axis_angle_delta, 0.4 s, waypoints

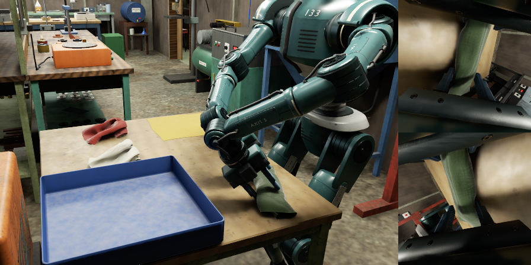R 344 181 35, -61 20 -77, 73 -25 -64, 47. L 384 282 32, -60 21 -77, -73 27 63, 47. Base. Camera 873 958 518, -37 -85 -37, -92 40 2

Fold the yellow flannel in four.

right position: 4.2 -1.6 6.4; rotation: -0.36 -0.93 -0.02 17.1
left position: 4.2 -1.3 7.0; rotation: -0.31 -0.95 -0.03 17.0
base: 0.0 0.0 0.0
